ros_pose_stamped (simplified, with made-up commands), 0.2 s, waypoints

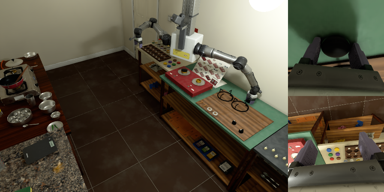R 199 -530 1138, 0 0 -100, -29 -96 0, 94. L -38 805 797, 0 0 -100, 69 72 0, 65. Base. Camera 1898 939 2165, -60 -49 -63, -63 78 -1
right_pose: {position: {x: 0.1992, y: -0.5296, z: 1.1379}, orientation: {x: -0.989, y: 0.147, z: -0.001, w: 0.001}}
right_gripper: {position: 0.0940}
left_pose: {position: {x: -0.0380, y: 0.8050, z: 0.7975}, orientation: {x: 0.373, y: 0.928, z: 0.001, w: 0.001}}
left_gripper: {position: 0.0650}
base: {forward: 0.0000, left: 0.0000, turn_left: 0.000}

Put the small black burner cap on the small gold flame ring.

left_pose: {position: {x: -0.0381, y: 0.8048, z: 0.7974}, orientation: {x: 0.373, y: 0.928, z: 0.001, w: 0.001}}
left_gripper: {position: 0.0535}
base: {forward: 0.0000, left: -0.0001, turn_left: 0.000}
